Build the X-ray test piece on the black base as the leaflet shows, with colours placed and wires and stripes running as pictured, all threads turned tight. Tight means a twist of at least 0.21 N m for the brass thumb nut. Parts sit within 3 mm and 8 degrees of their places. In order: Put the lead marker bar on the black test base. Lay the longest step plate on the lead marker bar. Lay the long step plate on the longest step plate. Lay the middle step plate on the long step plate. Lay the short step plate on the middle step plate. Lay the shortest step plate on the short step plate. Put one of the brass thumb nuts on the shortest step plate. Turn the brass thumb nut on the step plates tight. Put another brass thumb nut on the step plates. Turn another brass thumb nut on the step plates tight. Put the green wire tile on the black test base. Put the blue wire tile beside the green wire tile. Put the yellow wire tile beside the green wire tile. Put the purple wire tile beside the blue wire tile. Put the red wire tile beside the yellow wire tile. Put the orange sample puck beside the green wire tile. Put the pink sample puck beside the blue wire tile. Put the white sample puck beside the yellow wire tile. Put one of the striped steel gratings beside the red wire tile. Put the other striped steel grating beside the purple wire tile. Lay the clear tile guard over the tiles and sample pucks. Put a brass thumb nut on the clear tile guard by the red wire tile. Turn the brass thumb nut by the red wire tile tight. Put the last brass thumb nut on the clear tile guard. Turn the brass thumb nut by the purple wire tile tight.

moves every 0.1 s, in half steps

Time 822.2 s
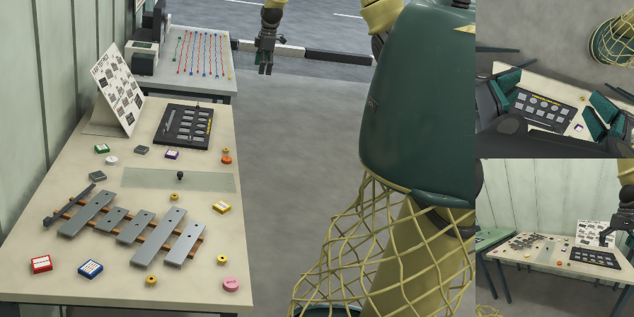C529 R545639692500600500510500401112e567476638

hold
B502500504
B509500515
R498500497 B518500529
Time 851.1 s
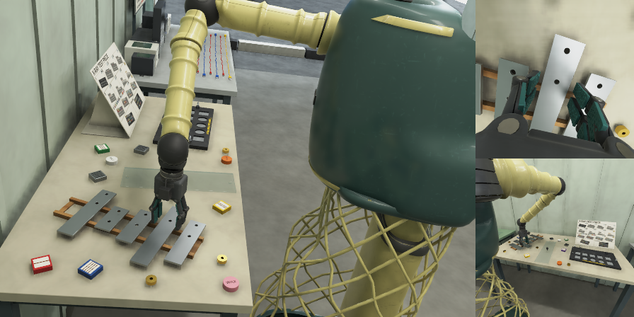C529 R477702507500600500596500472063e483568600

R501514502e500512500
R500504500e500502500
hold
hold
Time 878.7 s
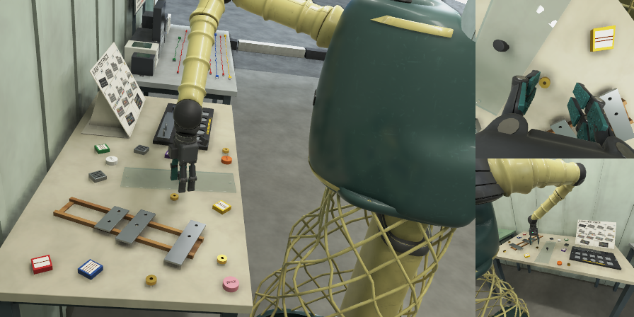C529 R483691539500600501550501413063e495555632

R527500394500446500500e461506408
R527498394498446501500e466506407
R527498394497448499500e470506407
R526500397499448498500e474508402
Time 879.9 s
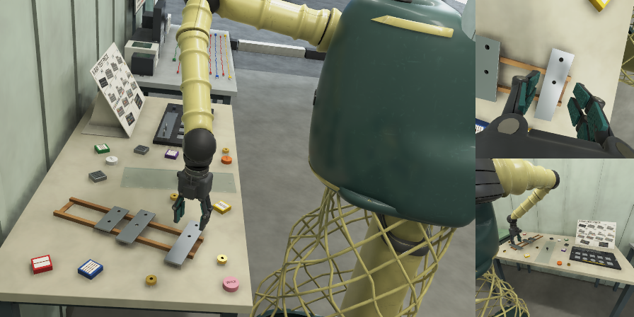C529 R495691496500600501596500472063e483558589

hold
hold
hold
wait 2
R499500503
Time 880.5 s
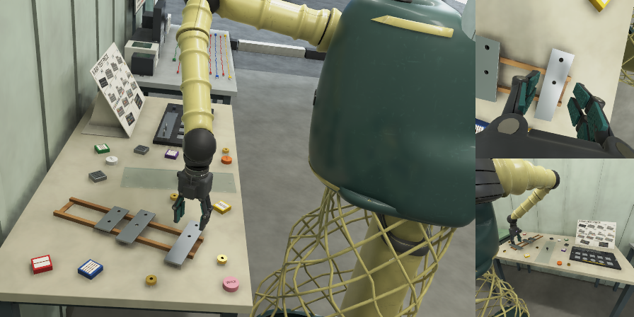C529 R495691496500600500596500472063e483558589

hold
hold
hold
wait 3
R502516499
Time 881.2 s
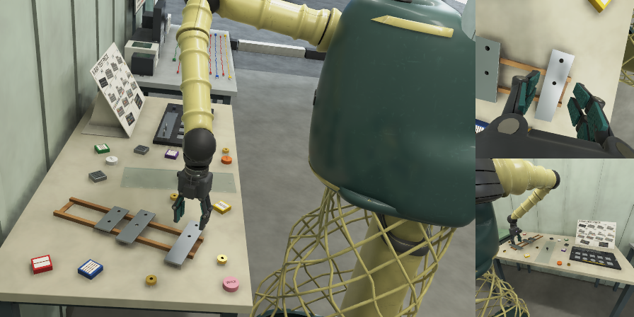C529 R495691496500600500596500472063e483558589

R501532497
R501546497e495538489
R502548499e495542493
R502540499
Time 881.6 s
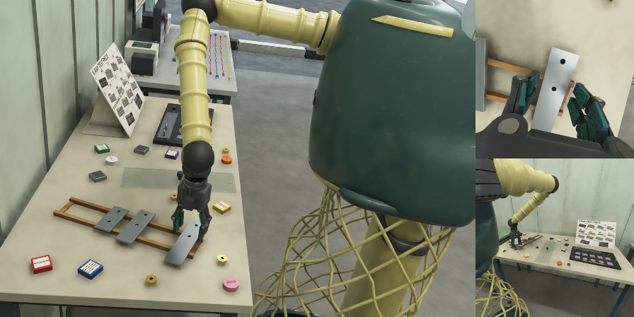C529 R495701496500600500596500472063e482565587

R502526499
R500514500
hold
hold
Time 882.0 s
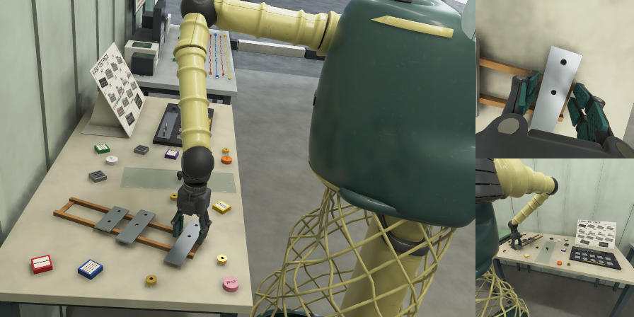C529 R495704496500600500596500472063e482567586

R500498500500500500475
hold
R500500500
hold
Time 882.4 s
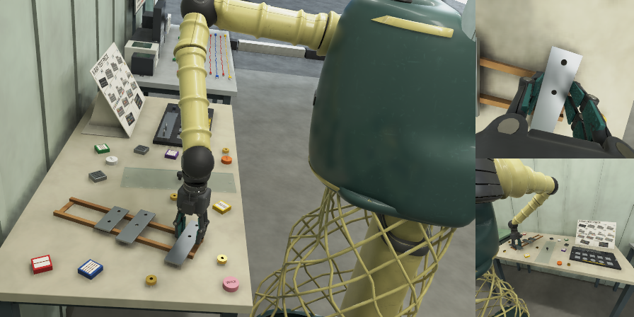C529 R495703496500600500596500472050e482567586

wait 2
R500488500
R500472500
R498446504497502499500e505462521
R497426514497508499500e509450538
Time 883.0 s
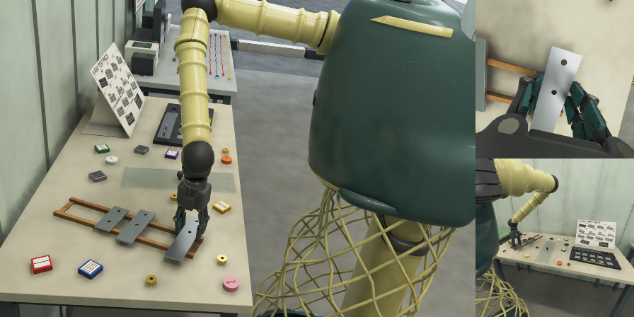C529 R495698496500600500596500471050e482563588

R490424536500518500500e512446557
R487436555500528500500
R478458578500540500500
R475480595500548500500e523478593
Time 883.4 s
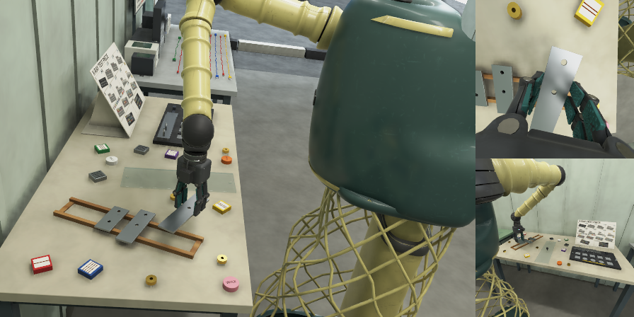C529 R491685508500600500588500452050e485552601

R474492603499554498500e527492603
R474496607500556500500e531492602
R474496607500554500500e536492599
R473498606500554500500e539492592
